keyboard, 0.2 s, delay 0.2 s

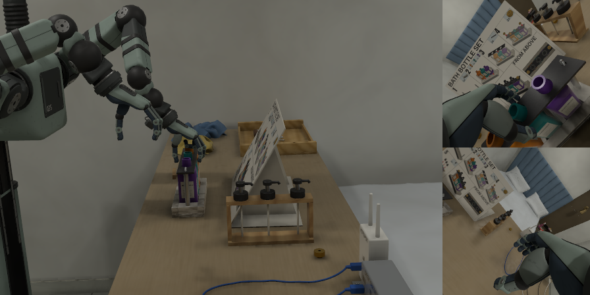R -197 296 1256, -1 100 1, 100 1 2, 65, tips 13 1 104, 18 78 105, 3 78 105, -10 78 102. L -118 467 1653, 0 100 0, -100 0 0, 55, tips 13 -5 105, 20 -72 106, 5 -73 105, -8 -34 53. Base. Camera 603, -1 26 97, 100 5 0

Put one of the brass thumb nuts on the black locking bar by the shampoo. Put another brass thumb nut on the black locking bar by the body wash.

L> r6 x1
